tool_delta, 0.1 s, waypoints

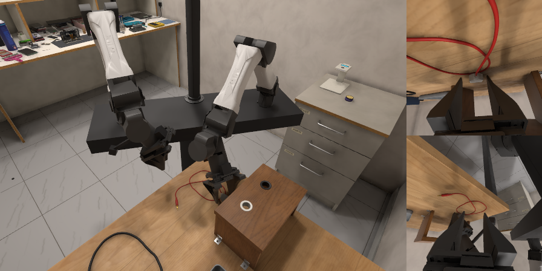R -123 532 491, 58 81 -2, 9 -4 100, 37. L 69 605 416, 28 74 -61, 91 0 42, 48. Camera 622, 1 65 76, 100 -1 0

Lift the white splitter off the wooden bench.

R500500500 L502501504500500500497
